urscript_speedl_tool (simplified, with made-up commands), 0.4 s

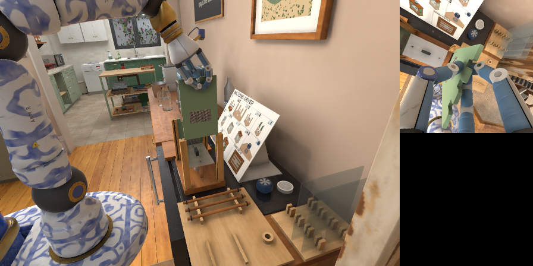R 3 137 612, 47 88 8, 23 -4 -97, 0, tips 0 -12 146, 5 4 145, -5 4 146. Base. Camera 539, -3 44 90, 100 6 0

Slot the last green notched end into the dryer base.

speedl(in_tool([-0.008, -0.001, 0.016, 0.00, 0.00, 0.00]), a=5)
rq_move(201)
set_thumb([0.000, 0.000, 0.000])
set_index([0.000, 0.000, 0.000])
set_middle([0.000, 0.000, 0.000])
set_base([0.000, 0.000, 0.000])
